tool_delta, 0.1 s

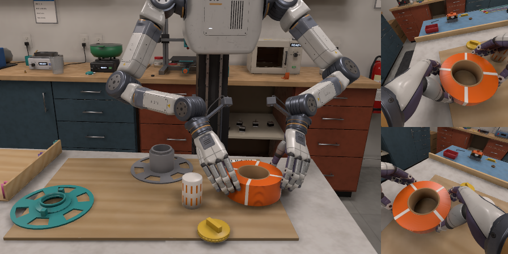R 115 421 796, 45 89 6, 11 1 -99, 89, tips 8 1 125, 19 111 120, 2 97 126, -12 103 121, -28 102 104. L 242 423 813, -46 89 -5, -13 -1 99, 80, tips 10 -4 126, 19 -107 122, 2 -92 125, -13 -100 121, -28 -100 105. Base. Camera 1280, 0 33 94, 100 -1 0

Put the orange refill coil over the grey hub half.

R523496462499501499485t511530501i501483505m502488500r500498500l500498501 L531504465500501501485t509489501i501510503m502502500r500501500l500501501 B500500500
